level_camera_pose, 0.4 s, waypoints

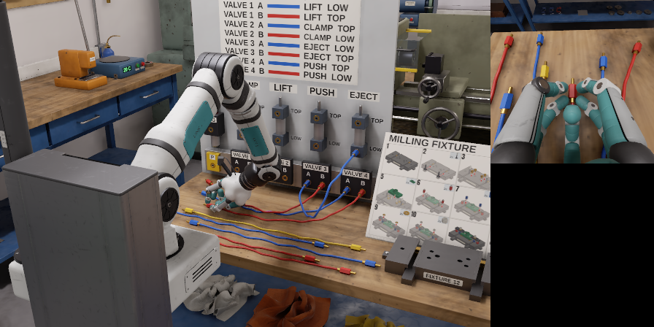R -118 779 1591, -66 65 38, 75 62 25, 24, tips 0 -25 147, 23 -7 147, 8 12 146, 12 -17 93, -13 -4 146. Base. Camera 799, -1 38 93, 100 3 0
R470695648434565538575562525024t500500500i500500500m500500500r500500500l500500500 B500500500

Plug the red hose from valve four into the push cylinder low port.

R470696648434564538575562525024m501500500r500500501
